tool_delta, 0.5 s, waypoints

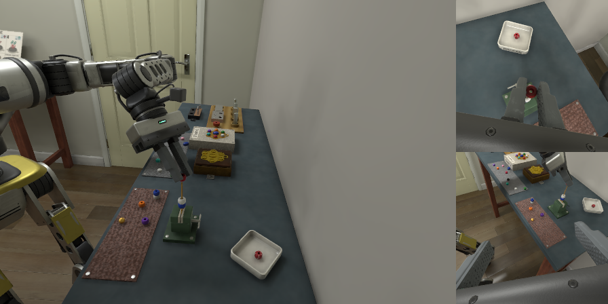R -357 169 214, 48 52 70, 87 -27 -41, 110. L -69 282 405, 53 74 -41, -61 0 -79, 16. Camera 442, 4 48 87, 100 -9 0

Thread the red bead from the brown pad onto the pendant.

L486501516499500500497
